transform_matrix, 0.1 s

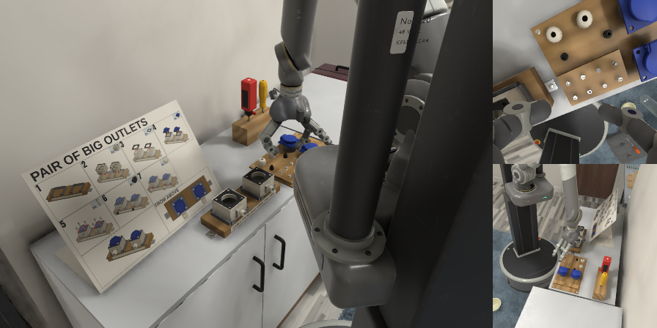R 519 132 109, -1 0 -100, 30 -95 0, 55, tips 0 -40 164, 30 124 157, 0 38 166, -30 123 158. Base. Camera -335 336 674, 81 -8 -58, -10 -99 -1
matrix: 0.954 0.298 -0.005 0.519 0.298 -0.954 0.001 0.132 -0.005 -0.003 -1.000 0.109; gripper: 0.055; thumb: 0.000 -0.040 0.164; index: 0.030 0.124 0.157; middle: 0.000 0.038 0.166; ring: -0.030 0.123 0.158
base: 0.000 0.000 0.000

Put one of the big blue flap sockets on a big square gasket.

matrix: 0.830 0.557 0.003 0.560 0.557 -0.830 0.005 0.086 0.006 -0.003 -1.000 0.101; ring: -0.030 0.125 0.157
